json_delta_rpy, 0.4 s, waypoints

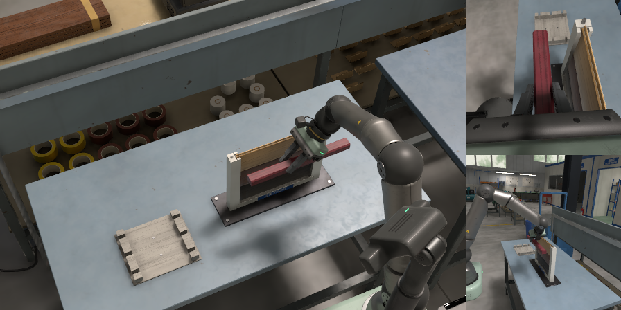R 510 105 1022, -4 65 -75, 100 5 -1, 30. Base. Camera -431 686 2505, 55 -24 -80, -39 -92 1

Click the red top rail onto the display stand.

{"arm": {"position": {"x": 73.0, "y": 22.0, "z": 44.1}, "rotation": {"roll": 0.2, "pitch": -0.3, "yaw": -0.6}, "grip": 0.00}, "base": {"forward": 0.0, "left": -0.2, "turn_left": 0.0}}
